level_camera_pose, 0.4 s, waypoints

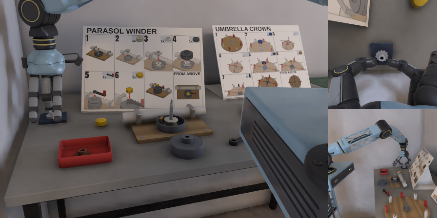R -336 313 812, -1 100 0, 23 0 -97, 26, tips 0 -26 157, 30 124 157, 0 23 160, -30 124 157. Camera 1139, 1 36 93, 100 -2 0
R416578453499600500523500403026t500500500i500500500m500500500r500500500

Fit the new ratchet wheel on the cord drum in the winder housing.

R416585453499600500523500403021t500503501i500500499m500496500r500500499
